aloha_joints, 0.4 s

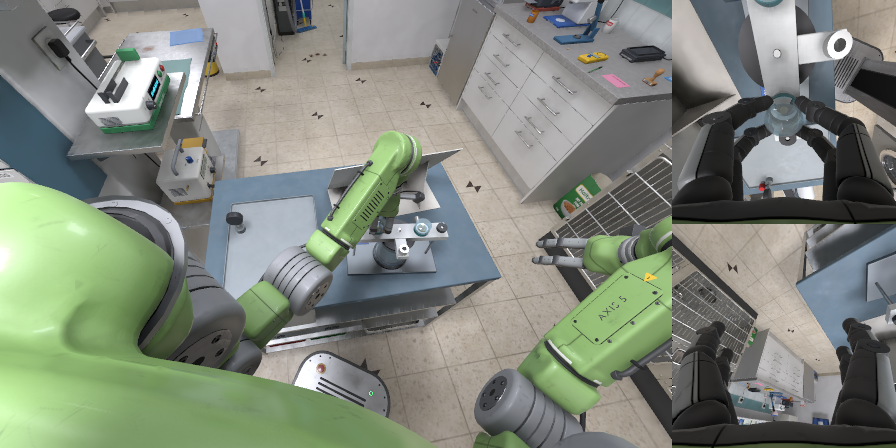R joints 20 -25 85 76 124 143 14, 494 -351 341, 41 -15 -90, 3 99 -15, 126, tips 18 -74 147, 18 74 147, -18 74 147, -18 -74 147. L joints -17 -7 74 48 116 152 150, 504 71 222, 0 0 -100, -96 -29 0, 23, tips 19 19 146, 18 -20 146, -18 -20 145, -18 20 146. Torso joints 843. Base. Head 23 57. Camera 97 27 826, 50 21 -84, 39 -92 0
[-0.291, -0.129, 1.299, 0.830, 2.026, 2.659, 2.615, 0.18, 0.019, 0.019, 0.146, 0.018, -0.020, 0.146, -0.018, -0.020, 0.145, -0.018, 0.020, 0.146, 0.356, -0.441, 1.483, 1.334, 2.168, 2.488, 0.239, 1.00, 0.018, -0.074, 0.147, 0.018, 0.074, 0.147, -0.018, 0.074, 0.147, -0.018, -0.074, 0.147, 0.843, 0.000, 0.000, 0.000, 0.406, 0.998]

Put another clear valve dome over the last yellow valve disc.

[-0.289, -0.116, 1.261, 0.842, 2.045, 2.643, 2.628, 0.06, 0.019, 0.009, 0.142, 0.019, -0.003, 0.140, -0.017, -0.004, 0.139, -0.017, 0.002, 0.139, 0.356, -0.441, 1.483, 1.334, 2.168, 2.488, 0.240, 1.00, 0.018, -0.074, 0.147, 0.018, 0.074, 0.147, -0.018, 0.074, 0.147, -0.018, -0.074, 0.147, 0.843, 0.000, 0.000, 0.000, 0.404, 0.998]
